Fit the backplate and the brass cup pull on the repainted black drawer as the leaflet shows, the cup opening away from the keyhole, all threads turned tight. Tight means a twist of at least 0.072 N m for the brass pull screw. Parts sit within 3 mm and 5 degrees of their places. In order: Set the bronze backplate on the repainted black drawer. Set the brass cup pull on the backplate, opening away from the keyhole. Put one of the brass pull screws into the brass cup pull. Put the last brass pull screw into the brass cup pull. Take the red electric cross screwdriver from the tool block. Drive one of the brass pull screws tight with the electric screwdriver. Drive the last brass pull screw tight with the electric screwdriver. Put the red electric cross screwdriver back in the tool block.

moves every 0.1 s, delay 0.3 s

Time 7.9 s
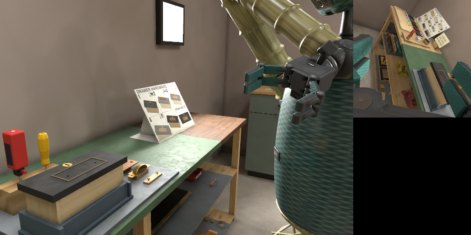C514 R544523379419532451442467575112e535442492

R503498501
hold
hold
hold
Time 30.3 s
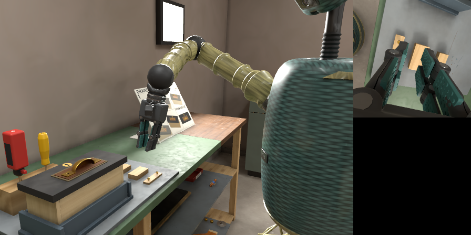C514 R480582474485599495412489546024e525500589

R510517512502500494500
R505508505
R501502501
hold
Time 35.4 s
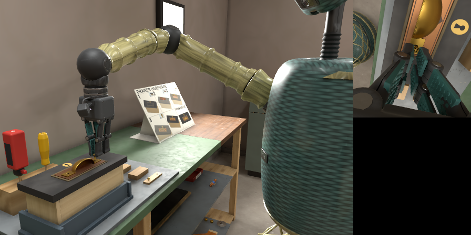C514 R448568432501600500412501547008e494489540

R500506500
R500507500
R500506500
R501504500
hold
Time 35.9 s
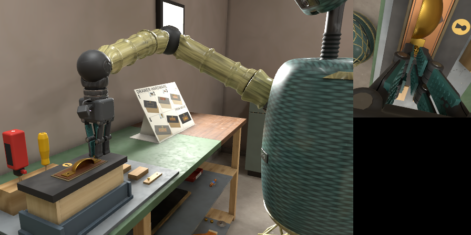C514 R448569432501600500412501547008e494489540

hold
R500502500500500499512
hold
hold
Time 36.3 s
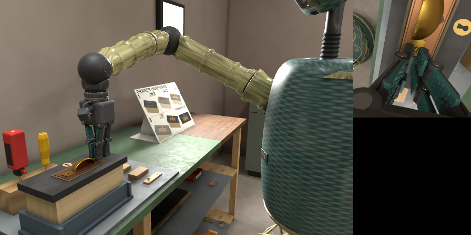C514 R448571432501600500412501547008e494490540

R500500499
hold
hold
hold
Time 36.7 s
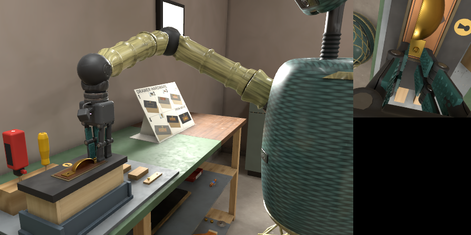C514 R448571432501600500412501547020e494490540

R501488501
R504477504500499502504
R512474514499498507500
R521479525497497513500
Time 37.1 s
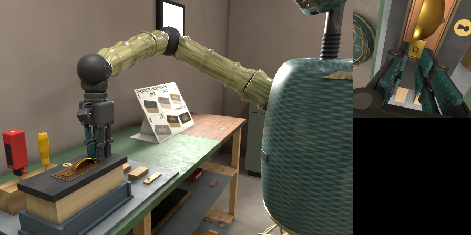C514 R448569432502600500412501547020e494490540

R527488535496495517500e536492552
R530497538496494519500e539499557
R530507537496494518500e538505555
R530515535497494514500e534512549
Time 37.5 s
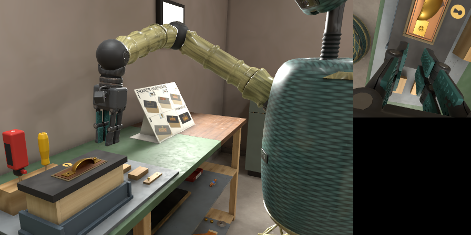C514 R456561442484599496411487543024e506484556

R527527532501494501500
R523536528504495489500
R518542522506495484500
R517544519506495484500
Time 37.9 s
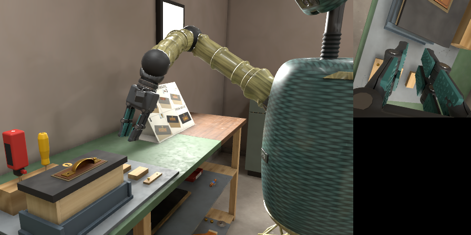C514 R469567458467594490411472535024e520489577

R516542518506495485500
R514538516505495487500e490520502
R511529512504496490500e492517502
R507520508503498493500
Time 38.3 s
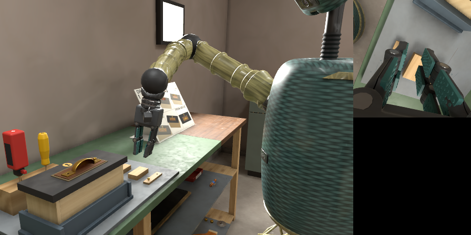C514 R476584466487599495405489528024e519495580

R504510504
hold
hold
hold
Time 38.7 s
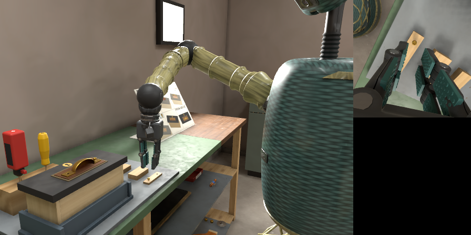C514 R481595471500600500403500522024e515502580

R499507500
R499515500
R499517499
R500515499
R500513499
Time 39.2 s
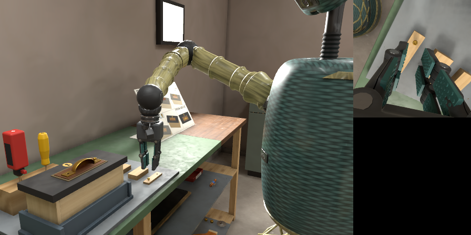C514 R481598471500600500403500523024e514503580

R501511500
R500506500
hold
hold
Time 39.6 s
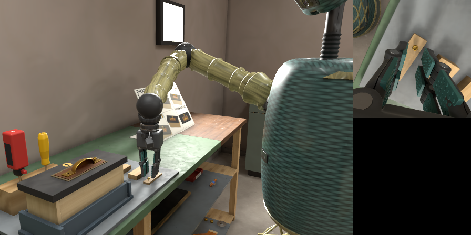C514 R480604471500600500403500523024e512506579

hold
R501500499500500499476
hold
hold
R500499500
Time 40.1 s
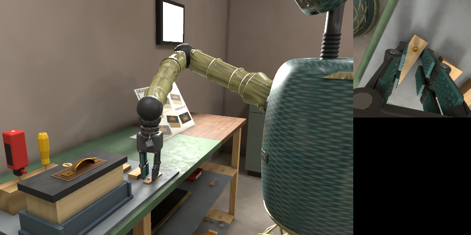C514 R481605471500600500403500523024e512506579

R500497500
R500488500
R499477498500498500500
R497468494500492500500e505489500
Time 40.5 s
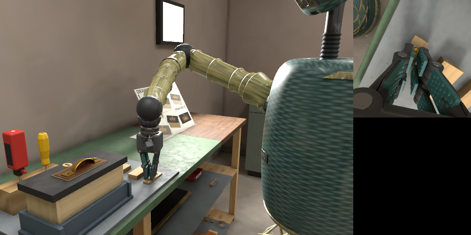C514 R481605471501600500403501523008e512506579

R493463490500484500500e502488495
R490458486501478500500e499485491
R488455484501474500500
R487454483500473500500
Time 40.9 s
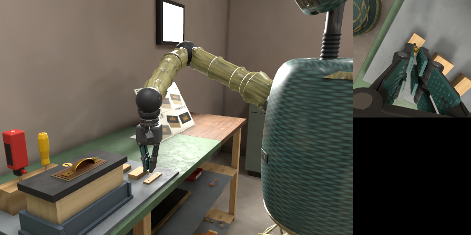C514 R479594469501600500401501514008e514501579

R486454482500472500500
R484457479500471500500
R481462474500470500500
R476472468501469501500
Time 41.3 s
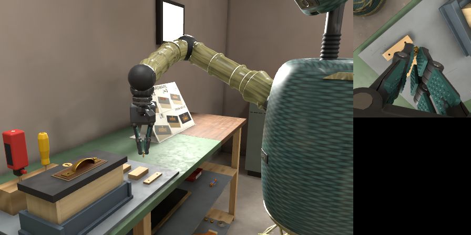C514 R474574463501600500403501475008e513494573

R472482463501470501500e473501465
R470492460500471500500
R469498460500472500500
R469501459500472501500
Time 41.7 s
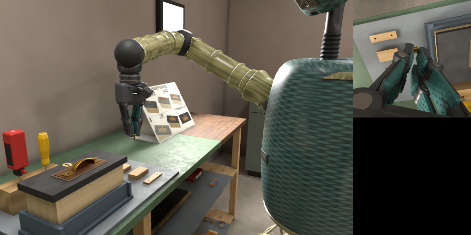C514 R465559450501600500425501434008e504491560

R469501458500472501500
R468502458500473501500
R468501459499473501500
R469501459500472501500
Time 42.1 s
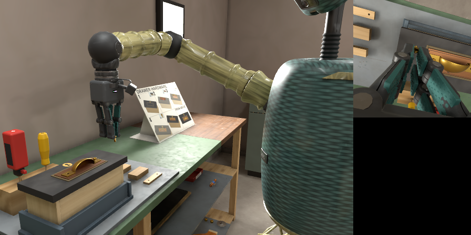C514 R452557433501600501460501409008e492495542

R469502460500473502500
R474510465500473501500
R480518474500474500500
R488522486499480500500
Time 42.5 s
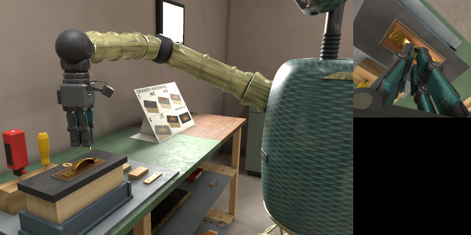C514 R438557415501600501501501400008e484500522

R496520495499487500500
R499512500500493501500
hold
R500501500500500500500
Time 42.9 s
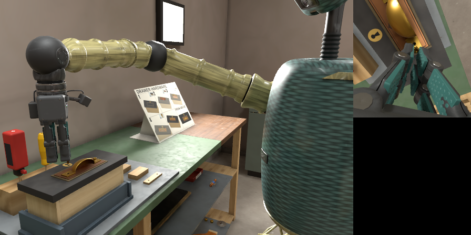C514 R431565405502600500534499406008e479507514

hold
hold
hold
hold
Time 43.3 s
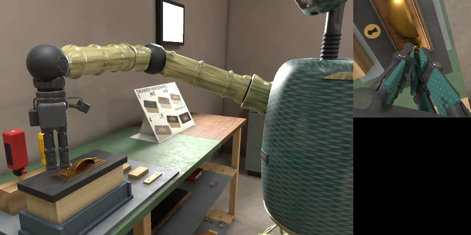C514 R431566405501600500538500407008e479508514

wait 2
R501503500
R501505501501500500500
R500504501
hold
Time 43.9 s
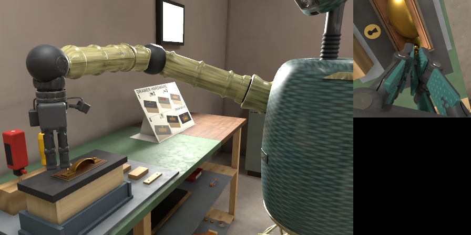C514 R431567405501600500538500407008e479508514

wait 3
R500501499
R500504499
R500506500
R500506500
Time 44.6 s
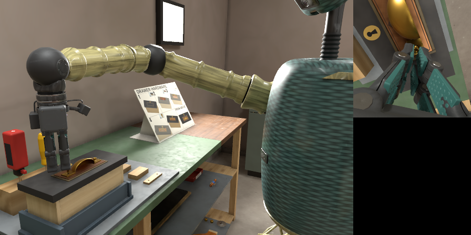C514 R431568405501600501538500407008e479508514

R501505500
R501503500
hold
hold
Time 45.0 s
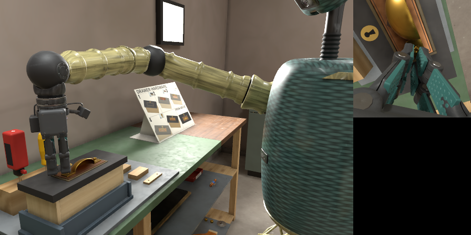C514 R431571405501600501537500407008e479510514

R500501500501500500512
hold
hold
R500500500
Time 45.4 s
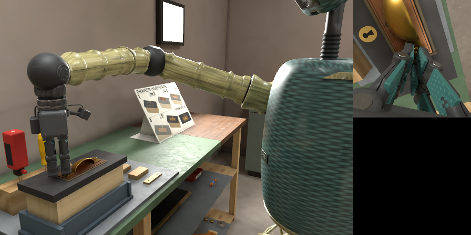C514 R431571405501600501538500407007e479510514

hold
hold
hold
R500488500
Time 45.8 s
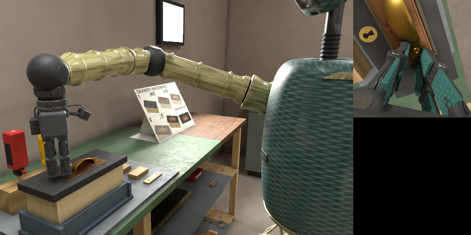C514 R431571405501600502537501407020e479510514

R498476501499501501540
R492469505497505504540
R485470510495510507540
R477473515492514511521
R472477517491517513500
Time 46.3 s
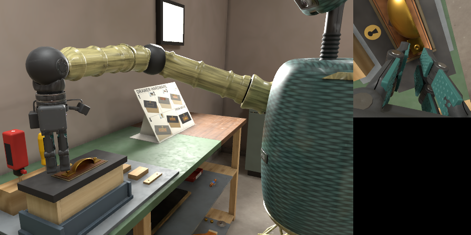C514 R430564406500600501536501407032e480506515

R471480519490518513500
R471481518490518514500
R470483519490519514500
R471486519491518512500e507498519
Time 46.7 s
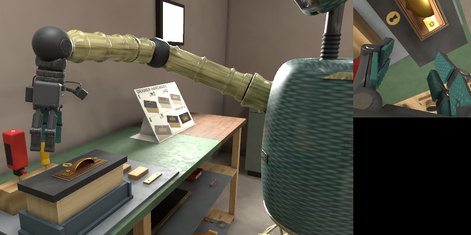C514 R419553412483598491514493401064e484501526

R473490518495517504500e502501507
R475493517499515494500
R477496515502514486500
R479498514504513482500
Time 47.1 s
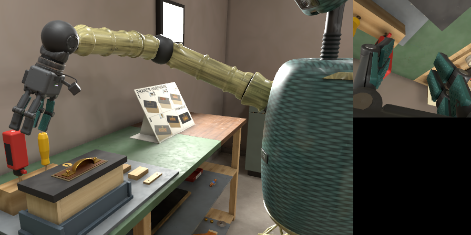C514 R406547421462592486489480403064e487499532

R481499513505512481500
R484500512504510482500
R488501509503508486500
R492501506502505491500
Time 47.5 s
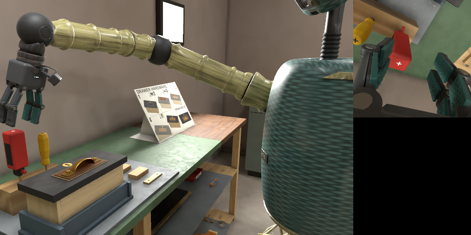C514 R396545427481598495466489407064e483500519

R497500503502503496500
hold
hold
hold
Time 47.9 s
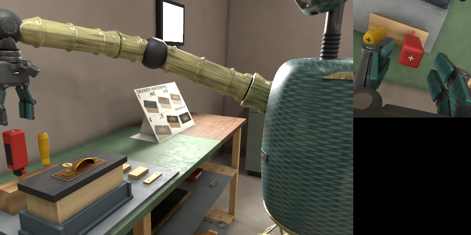C514 R391545431500600500455500411064e480503510

R497509499500501500500
R496518499
R497521499
R499519500
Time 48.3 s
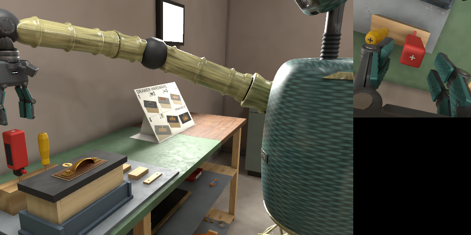C514 R391545431500600501454501411064e480503509

R500518500
R500518500
R500519500
R501518500
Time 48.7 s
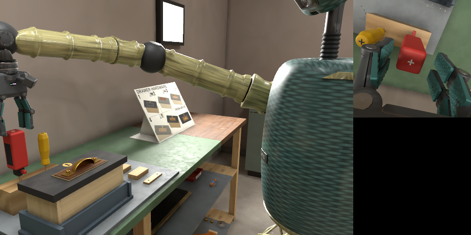C514 R390554431500600501453501412064e479507510

R501518500
R500518500
R500518500
R500516500
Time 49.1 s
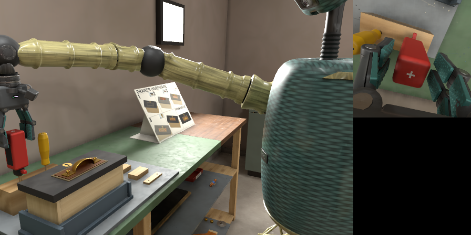C514 R390563431500600501454501411064e478511512

R500509500
hold
hold
hold
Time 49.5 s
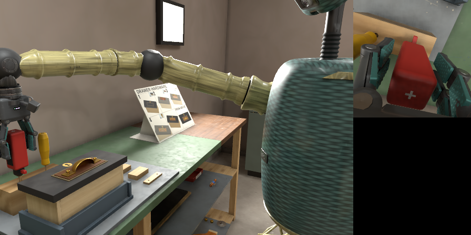C514 R390570431500600501453501412064e477514513

hold
R500500500500500500466
hold
hold
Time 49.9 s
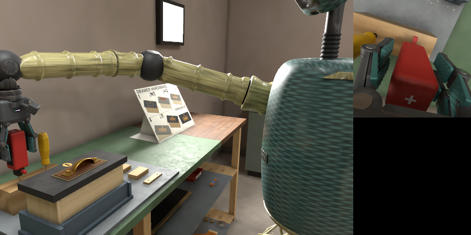C514 R390570431500600501453501411064e477514513

hold
hold
hold
R501493499
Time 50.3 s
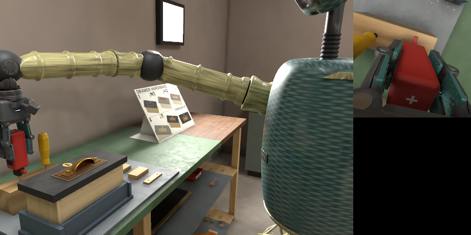C514 R390570431500600501453501412041e477514513

R501481499
R501469500
R501463500
R501463500
R501463499
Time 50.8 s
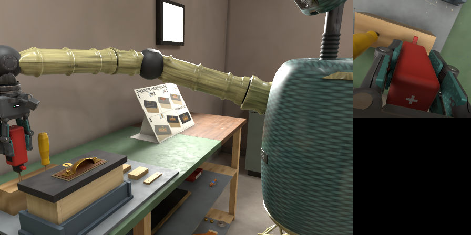C514 R390565431500600501454501411042e478512512

R505464497
R512464493
R522465488
R530464483
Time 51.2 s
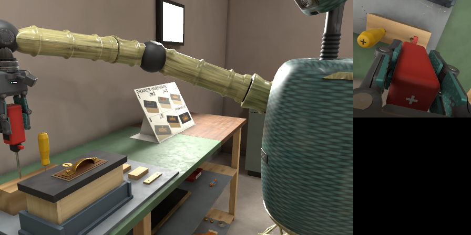C514 R391547431500600501453501411042e480504509

R536466479
R540471477
R544481475
R546490475499501499500
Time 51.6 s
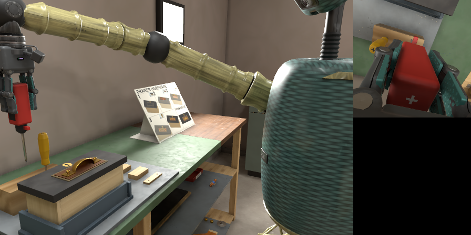C514 R403532424500600501454501411042e484494510

R545498475
R542503476
R536505478
R527503484
